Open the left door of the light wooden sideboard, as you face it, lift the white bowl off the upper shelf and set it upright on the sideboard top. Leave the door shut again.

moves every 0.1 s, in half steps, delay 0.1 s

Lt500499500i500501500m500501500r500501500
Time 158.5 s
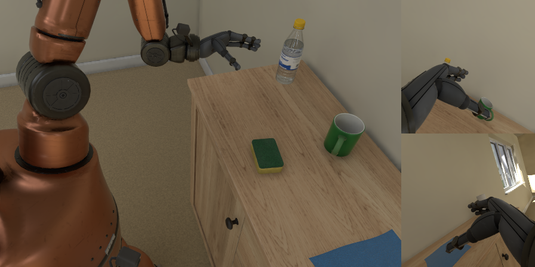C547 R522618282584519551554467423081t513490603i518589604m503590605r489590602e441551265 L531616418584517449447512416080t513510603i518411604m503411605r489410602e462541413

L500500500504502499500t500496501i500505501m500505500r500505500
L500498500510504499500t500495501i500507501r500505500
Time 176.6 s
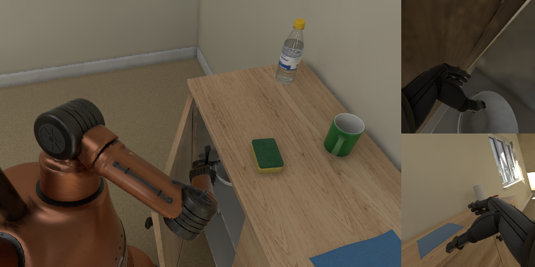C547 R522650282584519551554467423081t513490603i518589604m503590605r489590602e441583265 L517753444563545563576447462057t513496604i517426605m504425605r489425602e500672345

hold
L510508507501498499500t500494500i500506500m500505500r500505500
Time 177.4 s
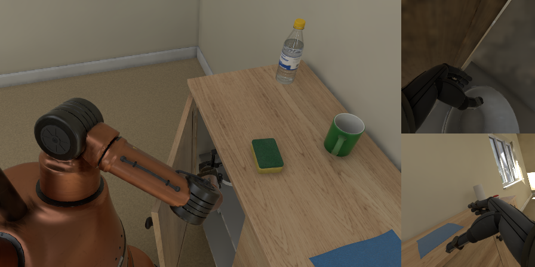C547 R522650282584519551554467423081t513490603i518589604m503590605r489590602e441583265 L524762449563542566576447462038t513486604i517436605m504435605r490434602e502676357

L510524505t500496500i500505500m500505500r500505500
L507514502t500496500i500505500m500505500r500505500
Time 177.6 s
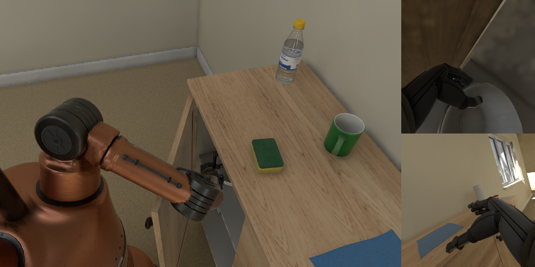C547 R522650282584519551554467423081t513490603i518589604m503590605r489590602e441583265 L525765449563542566576447462033t513484604i517439605m504438605r490437602e503677359

Lt500496500i500505500m500505500r500505500
Lt500496500i500505500m500505500r500505500
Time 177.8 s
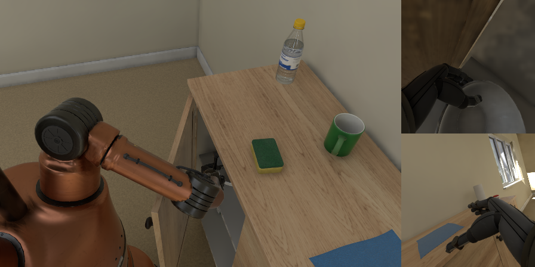C547 R522650282584519551554467423081t513490603i518589604m503590605r489590602e441583265 L525766449563542566576447462029t513483604i517441605m504440605r490440602e503677360

Lt500496500i500505500m500505500r500505500
Lt500496500i500505500m500505500r500505500
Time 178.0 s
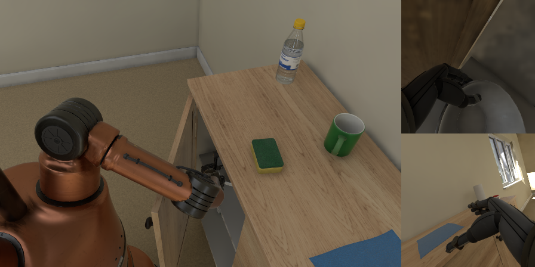C547 R522650282584519551554467423081t513490603i518589604m503590605r489590602e441583265 L525766449563542566576447462024t513480604i517444605m504443605r490443602e503677360

Lt500496500i500505500m500505500r500505500
Lt500496500i500505500m500505500r500505500
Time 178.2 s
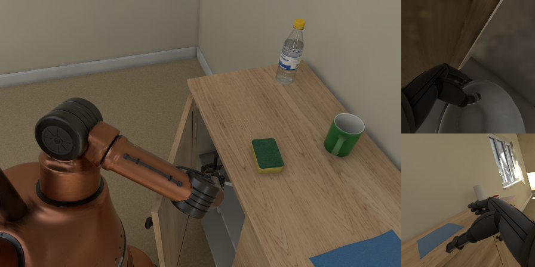C547 R522650282584519551554467423081t513490603i518589604m503590605r489590602e441583265 L525766449563542566576447462017t513478605i517448605m504447605r490447602e503677360

Lt500496500i500505500m500505500r500505500
Lt500495500i500505500m500505500r500505500
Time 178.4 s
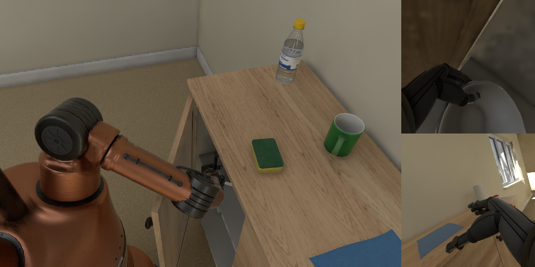C547 R522650282584519551554467423081t513490603i518589604m503590605r489590602e441583265 L525766449563542566576447462012t513475605i517450606m504450605r490450602e503677360

Lt499495500i500501500m500505500r500505500
Lt499495500m500505500r500505500
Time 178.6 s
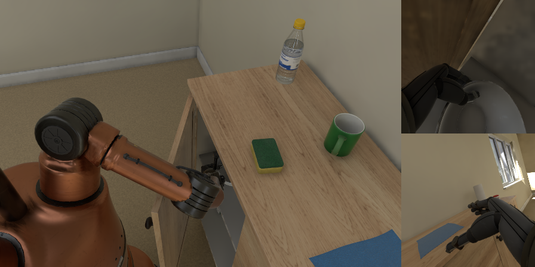C547 R522650282584519551554467423081t513490603i518589604m503590605r489590602e441583265 L525766449563542566576447462007t513472605i517452606m504453606r489453602e503677360

Lt500495500m500501500r500505500
Lt501494498i500506498m500503498r500505500
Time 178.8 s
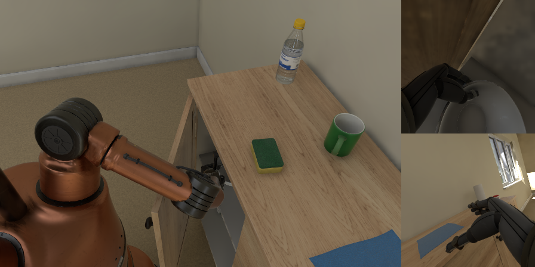C547 R522650282584519551554467423081t513490603i518589604m503590605r489590602e441583265 L525766449563542566576447462006t513471605i517451606m504453606r489455603e503677360

Lt502483493i499514495m500507496r501504498
Lt503474486i499519491m500510494r501507497
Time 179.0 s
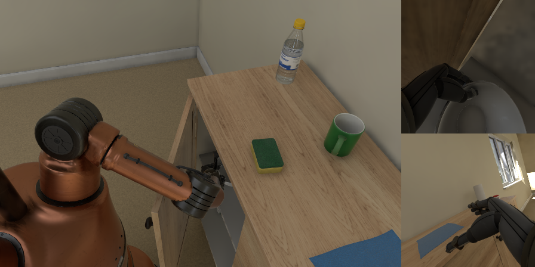C547 R522650282584519551554467423081t513490603i518589604m503590605r489590602e441583265 L525766449562542566576447462001t513468604i517454605m504454605r489456603e503677360

Lt503474486
Lt504472484i500516491m501510494r501507497
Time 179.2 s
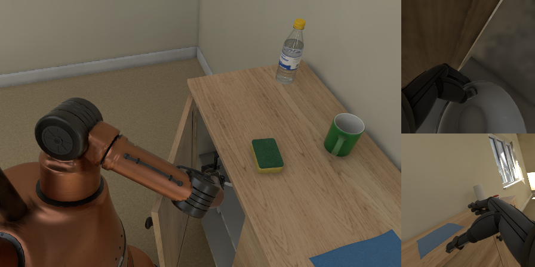C547 R522650282584519551554467423081t513490603i518589604m503590605r489590602e441583265 L525766449563542566576447462000t513467603i517456604m503455605r489457603e503677360

Li499515493
Lm501510495
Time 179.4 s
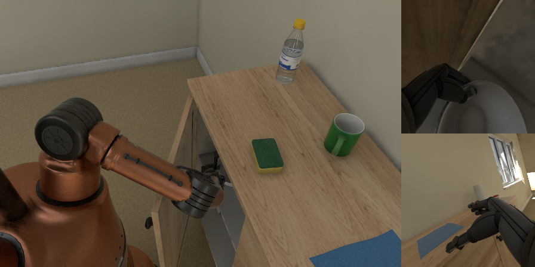C547 R522650282584519551554467423081t513490603i518589604m503590605r489590602e441583265 L525766449563542566576447462000t513467603i517456604m504455605r489457603e503677360

Lt504473485
hold
hold
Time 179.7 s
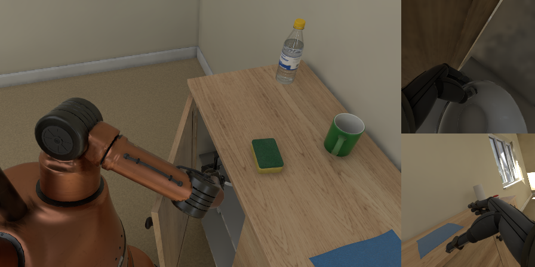C547 R522650282584519551554467423081t513490603i518589604m503590605r489590602e441583265 L525766449563542566576447462000t513467603i518456604m503455605r489457603e503677360

L490484495
L483470488500498500500i498516492r501508496
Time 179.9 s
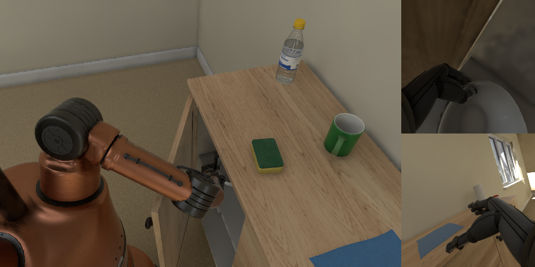C547 R522650282584519551554467423081t513490603i518589604m503590605r489590602e441583265 L525765449563542566576447462000t513467603i518456604m503455605r489456603e503677360

L482464478
L481460466499496499500
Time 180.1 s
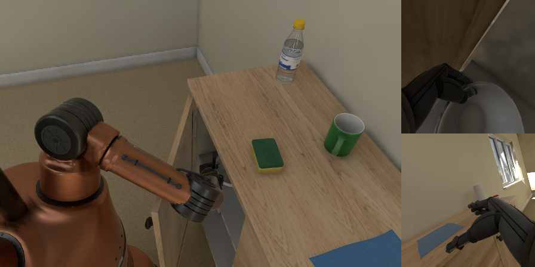C547 R522650282584519551554467423081t513490603i518589604m503590605r489590602e441583265 L523762447562542566576447462000t512466603i518458604m503455605r488456603e503675357

L479454443499492499500i499513493r503510495
L480450423501490499500
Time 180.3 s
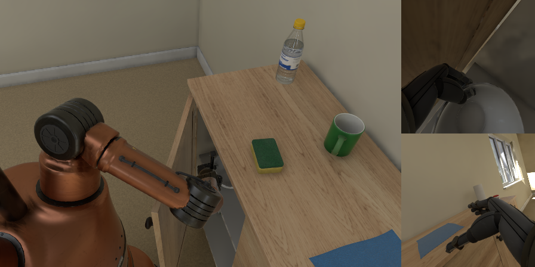C547 R522650282584519551554467423081t513490603i518589604m503590605r489590602e441583265 L520756441560543568577447465000t509466602i517459604m503455605r488455603e503669348

L478448413501488499500
L474448409499486499500t509474486i499510495
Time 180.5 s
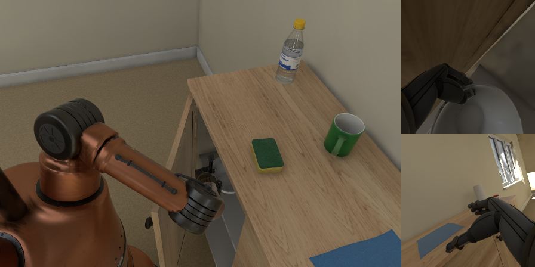C547 R522650282584519551554467423081t513490603i518589604m503590605r489590602e441583265 L518750431557542570579447468000t509466603i517459603m503455605r489455603e503661342

L476448407499484499500
L476448407500482500500
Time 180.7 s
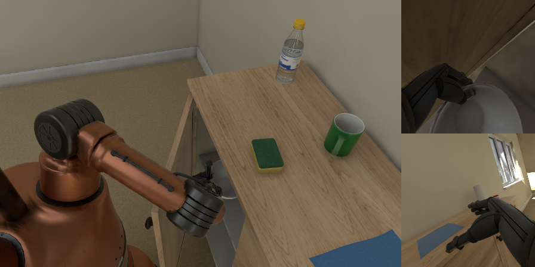C547 R522650282584519551554467423081t513490603i518589604m503590605r489590602e441583265 L515745421553542573580447472000t509466603i518459603m503455605r489455603e502651337

L476448407500480500500t510473486r502511494
L476448407500480500500e487422474
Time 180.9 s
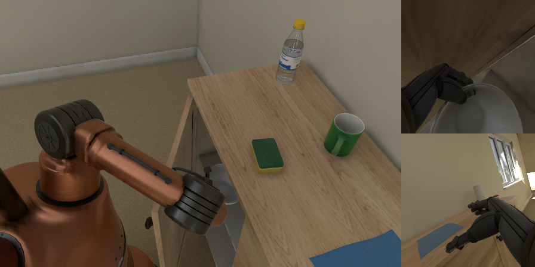C547 R522650282584519551554467423081t513490603i518589604m503590605r489590602e441583265 L512739412548542577582447478000t509466603i518459603m503455605r489455603e502642334

L477448406499478499500e485424481
L477448406499476499500
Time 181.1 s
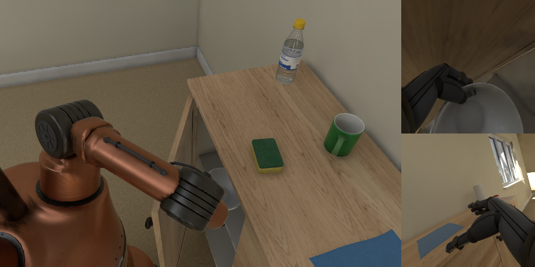C547 R522650282584519551554467423081t513490603i518589604m503590605r489590602e441583265 L509734401542542580584447484000t510466603i518459603m503455605r490455603e500633332

L479446407500476500500
L477446409501474499500t511473485r501510494
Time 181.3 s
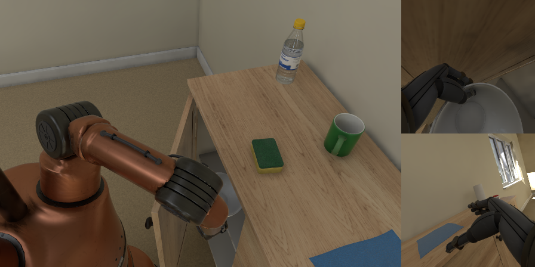C547 R522650282584519551554467423081t513490603i518589604m503590605r489590602e441583265 L506728391534543584585448492000t510466603i518459603m503455605r490455603e499625331

L477446406500472497500
L478446410500470500500
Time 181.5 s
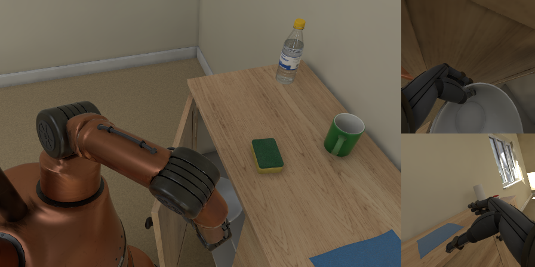C547 R522650282584519551554467423081t513490603i518589604m503590605r489590602e441583265 L503722381526542587585447500000t510466603i518459603m503455605r489455602e497619331

L480444412500468500500
L480442412499468499500e480454497
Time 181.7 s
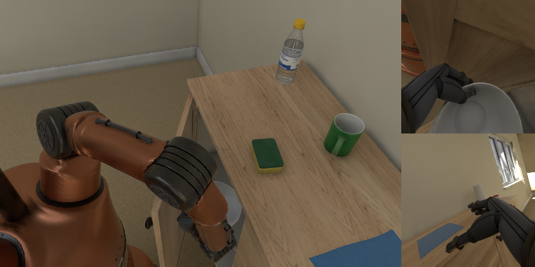C547 R522650282584519551554467423081t513490603i518589604m503590605r489590602e441583265 L500717372515542589585448510000t510466603i518459604m503455605r489455602e495613332

L478436413500468497500
L478432419501468499500
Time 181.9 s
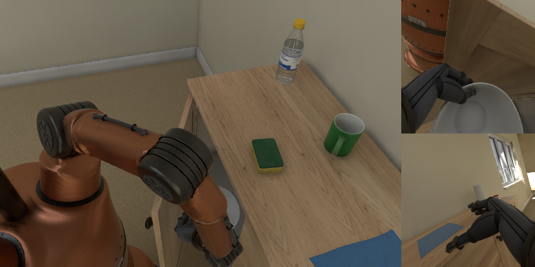C547 R522650282584519551554467423081t513490603i518589604m503590605r489590602e441583265 L497710362505542590582447520000t510466603i518459604m503455605r489455602e493608331

L479426426500466500500
L482418437500468500500t512473485i499510495
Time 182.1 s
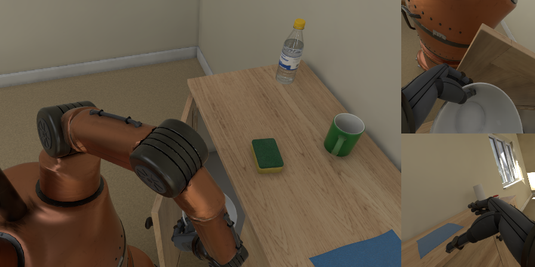C547 R522650282584519551554467423081t513490603i518589604m503590605r489590602e441583265 L495702354494542590579447530000t510466603i518459604m503455605r489455602e491603333

L486408453501472499500
L492400474501476499500
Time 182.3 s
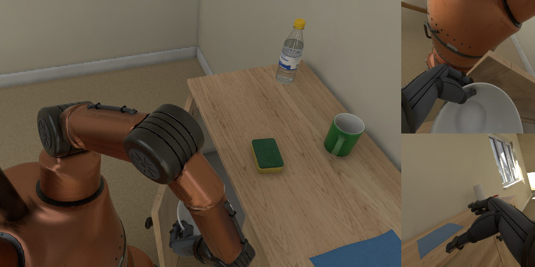C547 R522650282584519551554467423081t513490603i518589604m503590605r489590602e441583265 L493695349486543589577448537000t511466603i520459603m503455605r489455602e490600334

L503400506500484500500i495510494m501510494e473436539
L515404533500492500500
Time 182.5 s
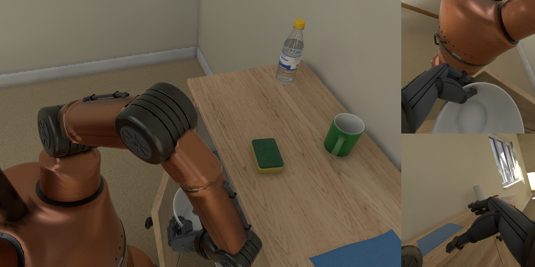C547 R522650282584519551554467423081t513490603i518589604m503590605r489590602e441583265 L493681348478543588573448544000t512467603i522460603m503455605r489455602e486589340

L525416556501498499500
L533432573t510473484i494511494r502510494
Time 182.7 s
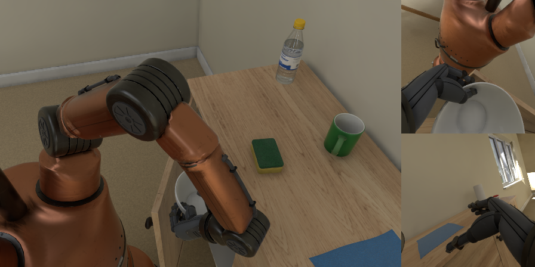C547 R522650282584519551554467423081t513490603i518589604m503590605r489590602e441583265 L495672354477543587573448545000t513467603i522460603m504455605r489455602e484583346

L540446583501504499500
L544456588
